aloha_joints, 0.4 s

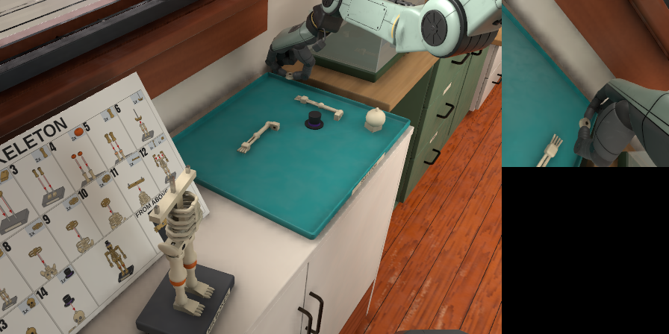R joints 36 28 56 19 -49 -48, 654 -347 54, 0 -17 -99, 100 1 0, 7, tips 22 37 128, 24 73 131, 8 54 76, -13 51 68. Torso joints 748. Camera 165 718 694, 38 -68 -63, -87 -49 0
[0.629, 0.484, 0.970, 0.335, -0.858, -0.839, 0.06, 0.022, 0.037, 0.128, 0.024, 0.073, 0.131, 0.008, 0.054, 0.076, -0.013, 0.051, 0.068, 0.748]

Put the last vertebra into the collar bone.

[0.546, 0.325, 1.340, 0.272, -1.048, -0.732, 0.00, 0.022, 0.040, 0.127, 0.025, 0.068, 0.129, 0.008, 0.053, 0.076, -0.013, 0.050, 0.068, 0.748]
